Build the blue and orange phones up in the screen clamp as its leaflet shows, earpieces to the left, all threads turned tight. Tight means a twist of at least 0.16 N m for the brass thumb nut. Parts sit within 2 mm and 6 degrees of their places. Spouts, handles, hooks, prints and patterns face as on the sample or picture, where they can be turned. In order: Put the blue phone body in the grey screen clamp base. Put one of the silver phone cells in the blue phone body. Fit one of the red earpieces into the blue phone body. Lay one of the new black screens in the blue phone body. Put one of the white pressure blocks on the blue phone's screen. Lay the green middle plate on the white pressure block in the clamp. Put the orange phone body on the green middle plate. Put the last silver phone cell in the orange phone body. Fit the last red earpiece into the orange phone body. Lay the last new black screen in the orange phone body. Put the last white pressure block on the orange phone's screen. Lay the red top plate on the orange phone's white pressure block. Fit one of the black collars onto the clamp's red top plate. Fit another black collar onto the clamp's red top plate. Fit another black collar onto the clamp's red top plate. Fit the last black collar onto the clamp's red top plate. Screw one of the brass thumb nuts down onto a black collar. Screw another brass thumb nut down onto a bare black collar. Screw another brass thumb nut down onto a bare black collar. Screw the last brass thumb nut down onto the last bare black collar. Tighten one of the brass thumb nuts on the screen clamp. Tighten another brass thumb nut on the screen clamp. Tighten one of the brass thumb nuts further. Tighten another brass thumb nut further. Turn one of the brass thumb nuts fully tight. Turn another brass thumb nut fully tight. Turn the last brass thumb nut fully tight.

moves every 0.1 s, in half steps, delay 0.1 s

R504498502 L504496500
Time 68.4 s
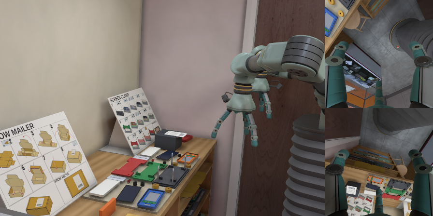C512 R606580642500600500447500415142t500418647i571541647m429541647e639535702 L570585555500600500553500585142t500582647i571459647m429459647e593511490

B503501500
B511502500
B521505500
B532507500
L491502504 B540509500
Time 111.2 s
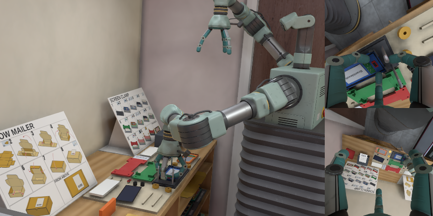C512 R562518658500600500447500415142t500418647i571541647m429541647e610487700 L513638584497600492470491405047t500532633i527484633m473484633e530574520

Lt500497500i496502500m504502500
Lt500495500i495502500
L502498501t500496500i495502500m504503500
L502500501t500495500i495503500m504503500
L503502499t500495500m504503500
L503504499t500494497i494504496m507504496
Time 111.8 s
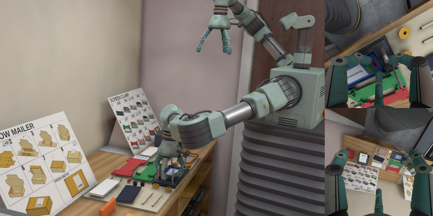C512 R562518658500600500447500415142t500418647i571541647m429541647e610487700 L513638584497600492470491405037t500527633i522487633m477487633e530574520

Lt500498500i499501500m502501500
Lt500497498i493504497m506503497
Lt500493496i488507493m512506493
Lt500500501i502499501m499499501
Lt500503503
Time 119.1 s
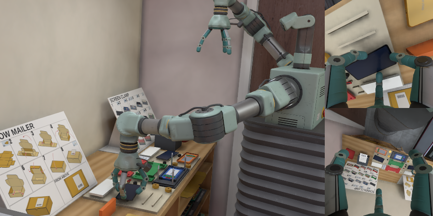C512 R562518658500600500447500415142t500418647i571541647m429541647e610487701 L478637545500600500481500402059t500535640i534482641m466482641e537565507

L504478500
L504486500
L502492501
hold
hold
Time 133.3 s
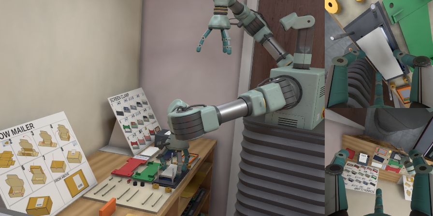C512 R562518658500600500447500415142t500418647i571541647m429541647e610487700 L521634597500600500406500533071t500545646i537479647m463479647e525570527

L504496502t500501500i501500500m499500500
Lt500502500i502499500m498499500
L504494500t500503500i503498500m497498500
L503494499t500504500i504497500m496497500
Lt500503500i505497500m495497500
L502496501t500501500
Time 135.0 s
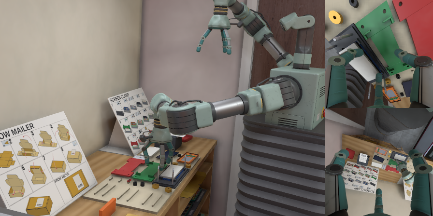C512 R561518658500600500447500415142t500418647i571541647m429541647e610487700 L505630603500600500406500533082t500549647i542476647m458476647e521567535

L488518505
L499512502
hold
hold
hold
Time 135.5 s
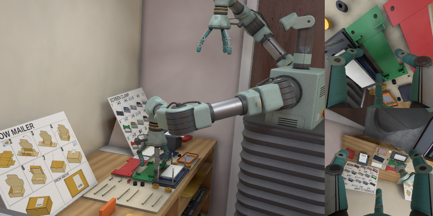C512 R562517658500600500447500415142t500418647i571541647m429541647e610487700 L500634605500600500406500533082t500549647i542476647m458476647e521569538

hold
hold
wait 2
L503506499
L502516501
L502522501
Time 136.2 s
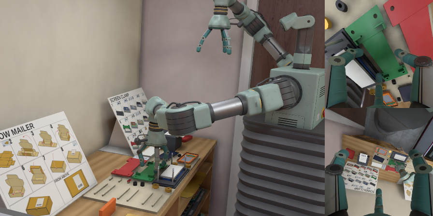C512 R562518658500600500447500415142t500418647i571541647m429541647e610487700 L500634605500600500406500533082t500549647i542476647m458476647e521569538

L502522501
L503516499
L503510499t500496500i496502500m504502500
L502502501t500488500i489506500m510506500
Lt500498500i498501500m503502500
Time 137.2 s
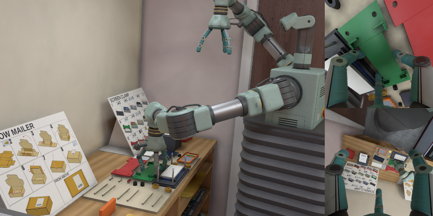C512 R562518658500600500447500415142t500418647i571541647m429541647e610487700 L499639605500600500406500533071t500544646i536478646m463477646e521572538

L502498501i496506499m505505499
L502494501
L502488501
L503470499
L503450499i498506500m502505500
L504420500
L509400500
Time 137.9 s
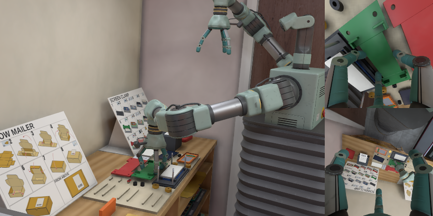C512 R561518658501600500447500415142t500418647i571541647m429541647e610487700 L499636605500600500406500533068t500545647i535479646m465478646e521570538

L529410492
L553436484
L581468471i499505499m500505499
L597484468
L591496470
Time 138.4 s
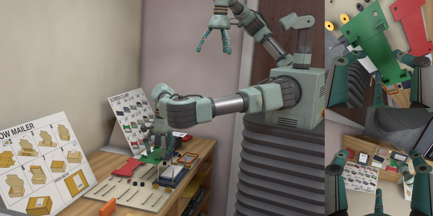C512 R562518658500600500447500415142t500418647i571541647m429541647e610487700 L507620602500600500406500533069t500545647i535480647m465479647e521562533

L572498476
L542502487
L521504495
L506504501
hold
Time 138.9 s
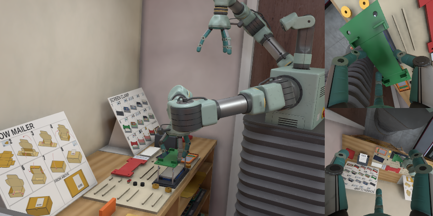C512 R562517658500600500447500415142t500418647i571541647m429541647e610487700 L521621597500600500406500533069t500546647i535480646m465479646e524563527

hold
hold
hold
hold
hold
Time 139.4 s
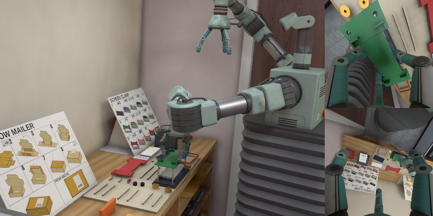C512 R562518658500600500447500415142t500418647i571541647m429541647e610487700 L521621597500600500406500533069t500546647i535480646m465479646e524564527

L504496502499498502500
L504500500499496502500
L506502501
L504502500
L504502502
L502504501
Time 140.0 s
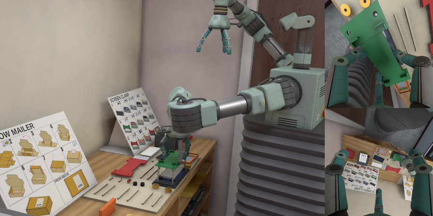C512 R562518658500600500447500415142t500418647i571541647m429541647e610487700 L521622598500600500405500531069t500546647i535480646m465479646e524564528

L502506501
L502506501
hold
hold
hold
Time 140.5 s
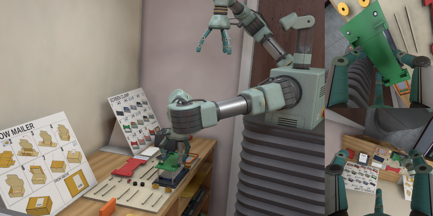C512 R562518658500600500447500415142t500418647i571541647m429541647e610487700 L521625598500600500405500531069t500546647i535480646m465479646e524565528

L504494500
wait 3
L502498501
L502504501
L504512500
L504516500
L504518500
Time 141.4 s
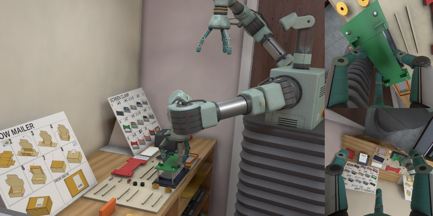C512 R562518658500600500447500415142t500418647i571541647m429541647e610487700 L521626598500600500405500531069t500546647i535480646m465479646e524566528

L502518501
L502520501
L503520499
L503514499
L504508500
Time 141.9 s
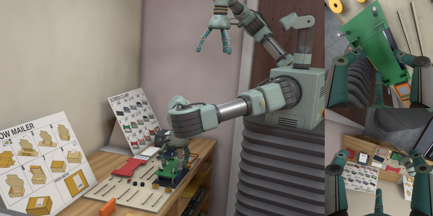C512 R562518658500600500447500415142t500418647i571541647m429541647e610487700 L521632598500600500405500531069t500546647i535480646m465479646e525569528

L504504502
L504502502t500494499i499503499m500503500
Lt500498500i500501500m500501500
Lt500501500i501500500m499500500
L503494499t500502500i502499500m498499500
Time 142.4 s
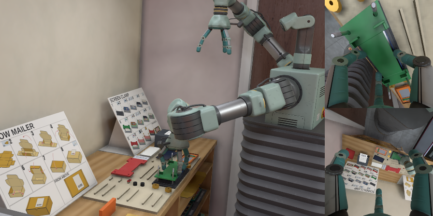C512 R562518658500600500447500415142t500418647i571541647m429541647e610487700 L521634598500600500405500531069t500546647i535480646m464479646e525570528

L503494499t500503500i503499500m497498500
Lt500504500i504498500m496498500
Lt500505500i507496500m494497500
Lt500501500
L502494501
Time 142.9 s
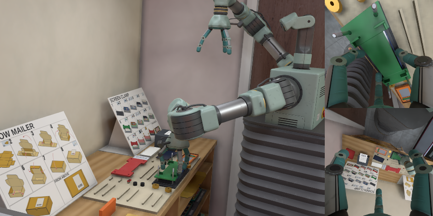C512 R562518658500600500447500415142t500418647i571541647m429541647e610487700 L521633598500600500405500531079t500551647i539477646m460476646e525570528

L504482502m498499500
L504464504t500503500i504498500m495498500
L511438519t500507500i507496500m492496500
L519420538500502500500
L530424569500504500500
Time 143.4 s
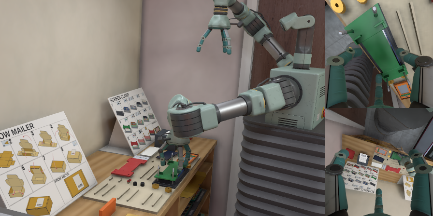C512 R562518658500600500447500415142t500418647i571541647m429541647e610487700 L522628598500600500405500531091t500554647i546473646m454473646e524567529

L538446593500506500500
L545478612500506500500
L547500617500506500500
L547512615
L548518614500504500500
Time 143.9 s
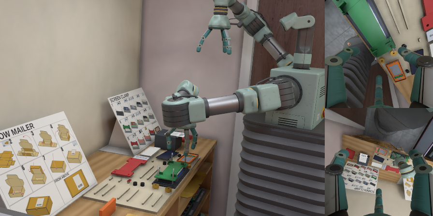C512 R562518658500600500447500415142t500418647i571541647m429541647e610487700 L529618619500600500406500535099t500558647i550471646m450471646e517566551

L547520613500506500500
L546526610
L540532598502506501500
L534538580
L522544549
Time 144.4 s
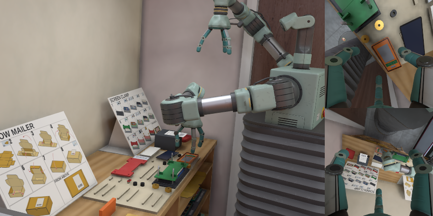C512 R562518658500600500447500415142t500418647i571541647m429541647e610487700 L538623642500600499408500538099t500558647i550471646m450471646e517571579

L512544521
L503534504
L501520498
hold
hold
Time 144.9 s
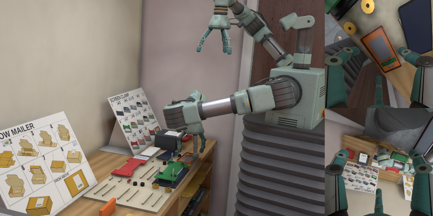C512 R562518658500600500447500415142t500418647i571541647m429541647e610487700 L541633651500600500408500540099t500558647i550471646m450471646e520577585

L503498499
hold
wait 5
L501498498
hold
hold
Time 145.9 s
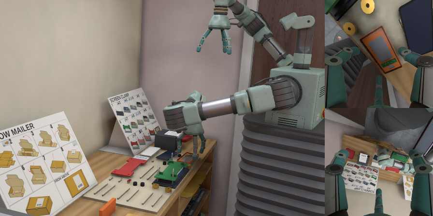C512 R562518658500600500447500415142t500418647i571541647m429541647e610487700 L541633651500600500408500539099t500558647i550471646m450471646e520577584

hold
L503506499
L503516499
L501524498
L500524500
L502516501
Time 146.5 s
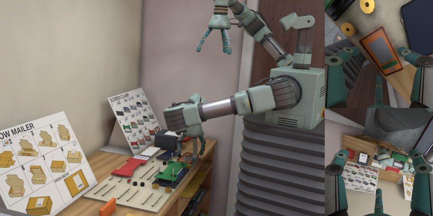C512 R562518658500600500447500415142t500418647i571541647m429541647e610487700 L541636651500600500408500540099t500558647i550471646m450471646e520579584

L502510501t500494499i496502500m504502500
Lt500486499i489506500m511506500
L500500500t500488500i489506500m511506500
Lt500496500i498501500m505503500
Lt500499500i498504500m503504500
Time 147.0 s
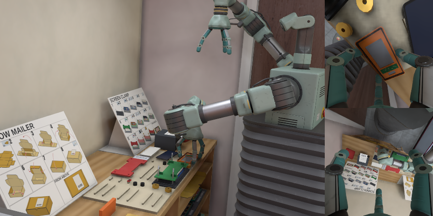C512 R562518658500600500447500415142t500418647i571541647m429541647e610487700 L541639651500600500408500540085t500550646i543474647m457474646e521580584

Lt500497500i495505500m505504500
Lt500494500i493506500m506505500
Li493504499
Li495504499
L502494501
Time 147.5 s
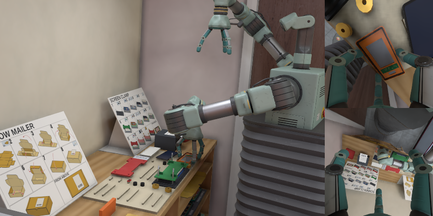C512 R562518658500600500447500415142t500418647i571541647m429541647e610487700 L541639651499600500408499539082t500551647i540475647m459475647e521580584

L503488499498502499500i499504500
L501474498498506499500m502505499
L497458492500514500500
L489444477500538500500
L482436460500566500500
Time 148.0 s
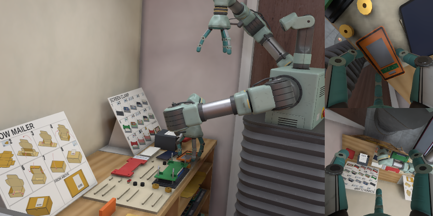C512 R562518658500600500447500415142t500418647i571541647m429541647e610487700 L541636651500600499409500542080t500551647i539475647m460475647e520577584

L478442446500588500500i499505500m502505500
L473452442500598500500
L472464439498602499500
L471472441498604499500
L471478441498604499500m501506499
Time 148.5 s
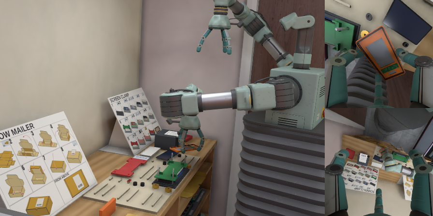C512 R562518658500600500447500415142t500418647i571541647m429541647e610487700 L536625641499600500447500585081t500552647i540476647m460475646e515563572

L473480442498602499500
L474480440498602499500
L474480440500602500500
L472482439500604500500
L471482441500604500500i496504499m505503500
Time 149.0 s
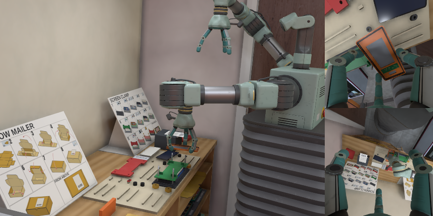C512 R562518658500600500447500415142t500418647i571541647m429541647e610487700 L528620625500600500533500594081t500552647i540476647m460476646e514552558

L473482442498604499500
L473484442498602499500
L473486442500604500500
L473490442500604500500m502505500
L473496442500604500500
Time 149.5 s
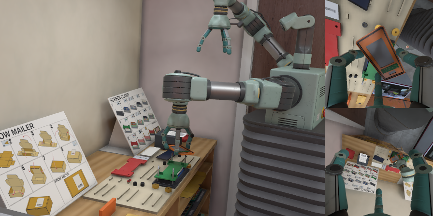C512 R562518658500600500447500415142t500418647i571541647m429541647e610487700 L521617612500600500592500540079t500552647i539476646m462475646e517544543

L473506442498600499500
L479522453498580499500
L487540469499556502500m503504499
L494550486499530502500
L500552496
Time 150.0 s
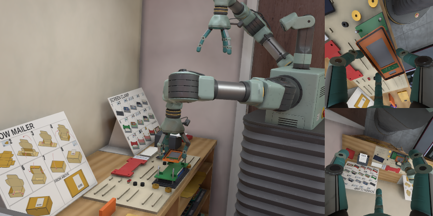C512 R562517658500600500447500415142t500418647i571541647m429541647e610487700 L516619601500600500597500476079t500552647i538476646m461476647e521542533

L503538499
L504520502
hold
hold
hold
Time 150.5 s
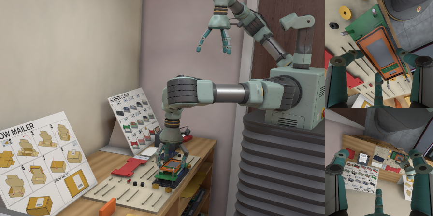C512 R562518658500600500447500415142t500418647i571541647m429541647e610487700 L515628599500600499595500467079t500552647i538476646m461476646e520546533

hold
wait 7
L504500502501500498500
L503502504500500496500
L503508504
L502512501
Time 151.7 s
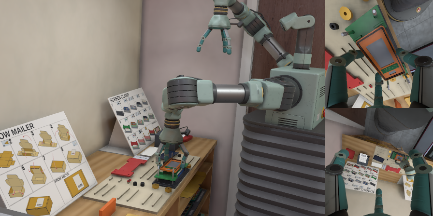C512 R562518658500600500447500415142t500418647i571541647m429541647e610487700 L515629600501600500595499468079t500552647i538476646m461476646e520547533

L504514500
L503512499
L504508502
Li497504500
Lt500496499i501502500m500502500
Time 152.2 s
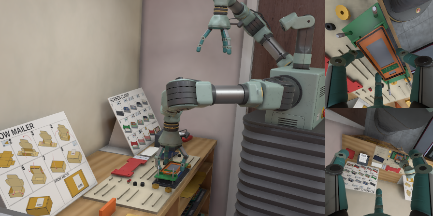C512 R562518658500600500447500415142t500418647i571541647m429541647e610487700 L515632600502600500595498468079t500552647i538476646m461476646e520548534

L503494499t500501500i507498501m494498501
L503486499t500505500i510496501m490496501
L503478499t500505500i510496500m490496500
L502474501
L504474502
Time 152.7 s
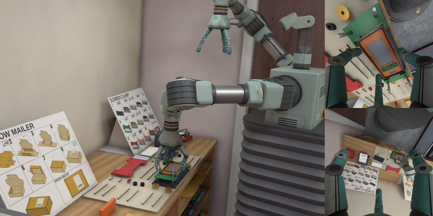C512 R562518658500600500447500415142t500418647i571541647m429541647e610487700 L515631600502600500595498467094t500556647i547472647m453472647e520548534

L504480502m499500500
hold
hold
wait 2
Lt500504501i503499501m497498501
Lt500512502i510495502m490494502
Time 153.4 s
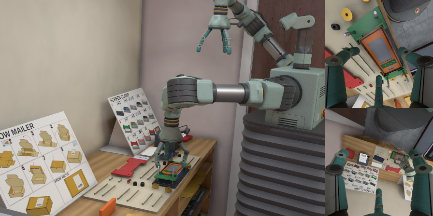C512 R562518658500600500447500415142t500418647i571541647m429541647e610487700 L515628600502600500595498467099t500557647i550471647m450471647e520546534

Lt500516502i517491501m483490501
Lt500519499i517490499m483490499
Lt500513498
Lt500508498
Lt500503499
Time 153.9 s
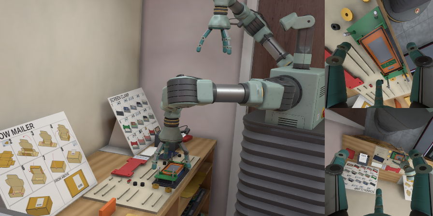C512 R562518658500600500447500415142t500418647i571541647m429541647e610487700 L515628600502600500595498467140t500578648i568461648m432461648e520546534

Lt500501500
L502494501500498500500
L501482503501496498500
L496468512501488498500t500495500i497502500m503502500
L481460538500466496500i496502500m504502500
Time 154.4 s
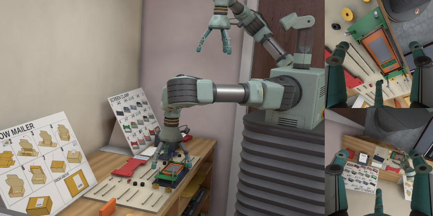C512 R562518658500600500447500415142t500418647i571541647m429541647e610487700 L515627600502600500595498468142t500582647i570459647m430459647e520546534

L464462567499440493500t500492500i493504500m507504500
L449478593498418490500t500489500i491505500m509505500
L442498607499406488500i491505499m509505499
L440512611502400487500t500493499i491505499m509505499
L440518611505398489500t500495499i491505499m509505499
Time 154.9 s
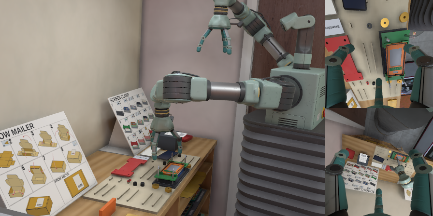C512 R562518658500600500447500415142t500418647i571541647m429541647e610487700 L506621615508600501598492515121t500569647i559466647m441466647e516545547

L441520609506398492500t500494500i490506500m510506500
L442522607507400495500t500493500i489506500m511506500
L446522598505406498500t500492500i489506500m511506500
L453522589504418500500t500492500i491505500m509505500
L468518564504440502500t500492500i496503500m504503500
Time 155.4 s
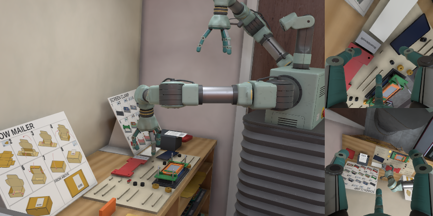C512 R562518658500600500447500415142t500418647i571541647m429541647e610487700 L492627640510599513557483580091t500559646i544474646m456474646e514555569

L480516539501464503500t500492500i497502500m503502500
L492512516501482503500t500491500
L500508504t500498500i494504500m506504500
L501504498t500488498i482511496m519511496
Lt500497500i496502500m504502500
